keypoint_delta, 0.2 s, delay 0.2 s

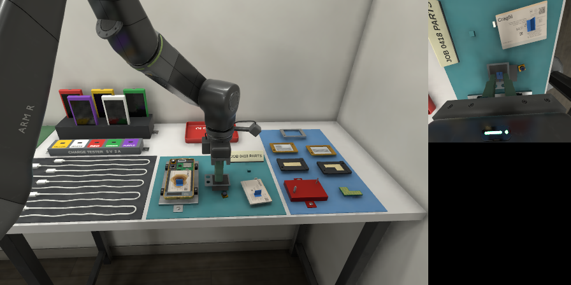R 16 442 535, -1 100 0, 5 0 -100, 17. Base. Camera 472, 0 53 85, 100 -1 0

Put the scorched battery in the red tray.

R453462486500499500500499500 B500500500
